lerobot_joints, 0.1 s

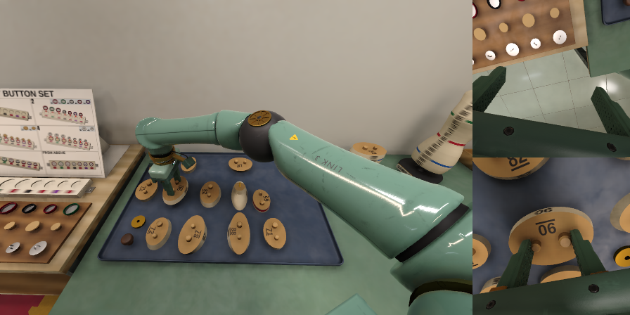R joints 98 -6 -110 44 129 -89 16, 597 9 59, 0 1 -100, -86 51 0, 49. L joints 101 59 -71 88 146 -143 34, 518 387 261, 0 0 -100, -78 -62 0, 110. Torso joints 277. Base. Camera 169 -33 520, 69 -29 -67, -39 -92 0
{"right_j1.pos": 98.0, "right_j2.pos": -5.6, "right_j3.pos": -109.5, "right_j4.pos": 44.4, "right_j5.pos": 129.0, "right_j6.pos": -89.1, "right_j7.pos": 15.6, "right_grip.pos": 44, "left_j1.pos": 101.5, "left_j2.pos": 58.5, "left_j3.pos": -71.1, "left_j4.pos": 87.8, "left_j5.pos": 146.4, "left_j6.pos": -143.1, "left_j7.pos": 34.1, "left_grip.pos": 100, "t1.pos": 277.4, "forward.pos": 0.0, "left.pos": 0.0, "turn_left.pos": 0.0}

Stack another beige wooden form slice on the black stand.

{"right_j1.pos": 103.5, "right_j2.pos": 2.0, "right_j3.pos": -110.0, "right_j4.pos": 56.5, "right_j5.pos": 130.9, "right_j6.pos": -89.7, "right_j7.pos": 20.7, "right_grip.pos": 35, "left_j1.pos": 101.5, "left_j2.pos": 58.5, "left_j3.pos": -71.1, "left_j4.pos": 87.8, "left_j5.pos": 146.4, "left_j6.pos": -143.0, "left_j7.pos": 34.2, "left_grip.pos": 100, "t1.pos": 277.9, "forward.pos": 0.0, "left.pos": 0.0, "turn_left.pos": 0.0}
